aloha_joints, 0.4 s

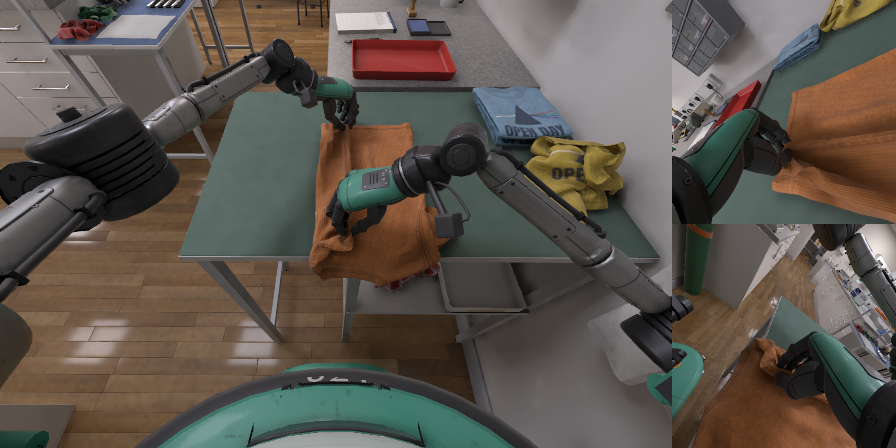R joints 33 41 -41 122 74 -71 -30, 364 -27 937, 2 13 -99, 10 99 13, 2, tips 16 41 123, 21 59 125, 4 58 125, -13 57 122, -28 59 109. L joints 78 8 -75 35 108 -48 -53, 670 -20 927, 9 -19 -98, -45 87 -21, 1, tips 16 -42 122, 21 -58 125, 4 -57 125, -13 -57 121, -28 -59 109. Torso joints 296. Base. Head 0 52. Camera 106 0 1339, 56 0 -83, 0 -100 0
[1.356, 0.133, -1.306, 0.606, 1.882, -0.837, -0.929, 0.01, 0.016, -0.042, 0.122, 0.021, -0.058, 0.125, 0.004, -0.057, 0.125, -0.013, -0.057, 0.121, -0.028, -0.059, 0.109, 0.572, 0.716, -0.713, 2.124, 1.295, -1.231, -0.520, 0.02, 0.016, 0.041, 0.123, 0.021, 0.059, 0.125, 0.004, 0.058, 0.125, -0.013, 0.057, 0.122, -0.028, 0.059, 0.109, 0.296, 0.000, 0.000, 0.000, 0.000, 0.908]

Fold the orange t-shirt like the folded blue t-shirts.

[1.375, 0.207, -1.339, 0.773, 1.824, -0.782, -0.767, 0.39, 0.014, -0.020, 0.124, 0.021, -0.072, 0.125, 0.004, -0.074, 0.125, -0.013, -0.072, 0.121, -0.028, -0.075, 0.109, 0.559, 0.748, -0.644, 2.176, 1.254, -1.190, -0.371, 0.39, 0.015, 0.021, 0.124, 0.021, 0.072, 0.125, 0.004, 0.074, 0.126, -0.013, 0.072, 0.121, -0.028, 0.075, 0.109, 0.296, 0.000, 0.000, 0.000, 0.000, 0.908]
